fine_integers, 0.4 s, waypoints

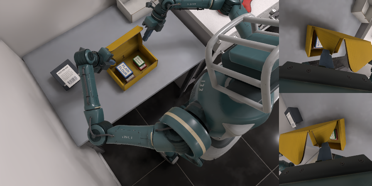R 505 -35 188, 3 55 -84, -3 -84 -55, 0. L 511 174 187, -2 -55 -84, -2 -84 55, 0. Base. Camera 61 410 1121, 25 -23 -94, -67 -74 1
50459,-3467,18838,-25629,423,-230,0,51143,17372,18742,25638,-281,-178,0,0,0,0

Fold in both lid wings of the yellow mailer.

50303,-4963,18801,-25975,434,-183,0,51171,18913,18781,25955,-315,-137,230,-10,-4,-3
